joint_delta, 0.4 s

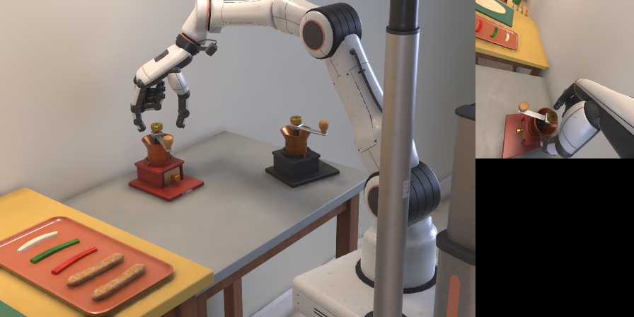R joints -3 29 72 15 77 -96, 713 160 168, 1 0 -100, 41 91 1, 49, tips 22 18 176, 21 114 178, 9 62 105, -14 57 94, -30 56 84. Torso joints 401. Camera -890 1081 866, 74 -53 -40, -59 -80 -3

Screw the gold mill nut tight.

R507490515501502491501t500500500i500500500m500500500r500500500l500500500
